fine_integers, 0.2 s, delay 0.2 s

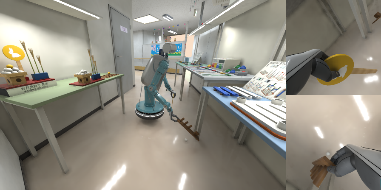R 387 -390 293, 92 -20 -33, -34 0 -94, 8, tips 15 37 124, 21 59 124, 5 60 125. L 383 191 346, 4 -4 -100, -98 18 -5, 3, tips 16 -37 124, 21 -55 125, 3 -55 125. Base. Camera 145 -1499 1036, -15 92 -37, 99 16 -1
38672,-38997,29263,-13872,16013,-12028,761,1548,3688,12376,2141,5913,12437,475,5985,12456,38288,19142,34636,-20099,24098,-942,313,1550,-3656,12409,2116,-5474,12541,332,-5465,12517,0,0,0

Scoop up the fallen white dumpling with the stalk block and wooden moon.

36111,-38110,32354,-13999,15619,-11949,0,1707,6733,10784,2004,4594,12000,427,4778,11966,38276,19142,34649,-20103,24102,-951,0,1783,-5870,11502,1988,-3962,11862,415,-4644,12156,12,-12,0
